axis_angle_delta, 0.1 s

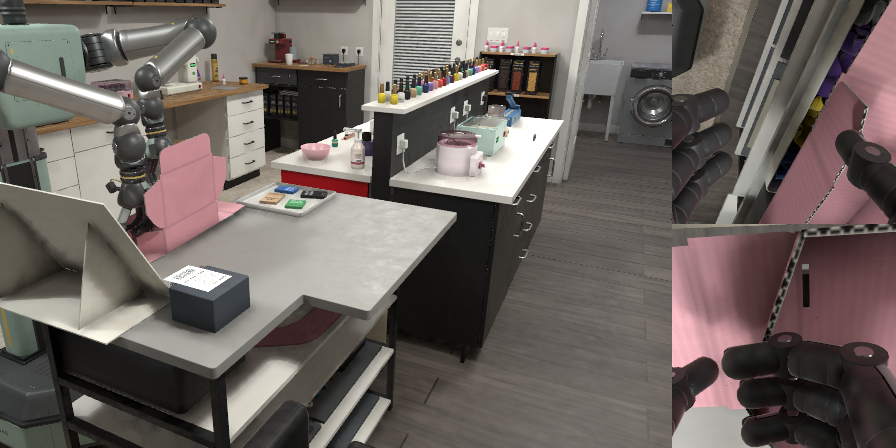R 558 -122 44, 0 0 -100, -3 100 0, 17, tips 0 -51 142, 23 -19 114, 0 -17 120, -23 -18 115. L 421 142 88, 18 -1 -98, 94 31 17, 66, tips 0 43 145, 23 -42 147, 0 -40 147, -23 -41 147. Base. Camera 1583 -1079 588, -41 84 -36, 90 44 1

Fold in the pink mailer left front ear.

right position: -0.2 0.0 -0.8; rotation: 0.74 0.34 0.58 0.2; gripper: 1.6; thumb: 0.0 -0.1 0.0; index: 0.0 0.5 0.7; middle: 0.0 0.0 0.0; ring: 0.0 0.5 0.7
left position: 0.6 0.1 -3.1; rotation: 0.53 0.79 0.31 0.4; gripper: 6.6; thumb: 0.0 0.0 0.0; middle: 0.0 0.0 0.0; ring: 0.0 0.0 0.0
base: 0.0 0.0 0.0
